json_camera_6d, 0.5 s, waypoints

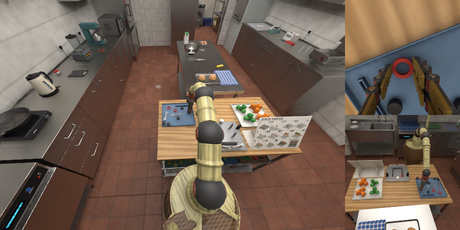R 186 -49 1242, 0 62 78, -29 75 -60, 40. Base. Camera 1792, 0 -62 -78
{"arm": {"position": [0.186, -0.049, 1.242], "rotation": [0.958, 0.227, -0.177, -0.288, 0.750, -0.595], "gripper": 0.040}, "base": [0.000, 0.000, 0.000]}

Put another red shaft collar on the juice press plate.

{"arm": {"position": [0.190, -0.088, 1.184], "rotation": [0.958, 0.227, -0.177, -0.287, 0.751, -0.595], "gripper": 0.031}, "base": [0.000, 0.000, 0.000]}
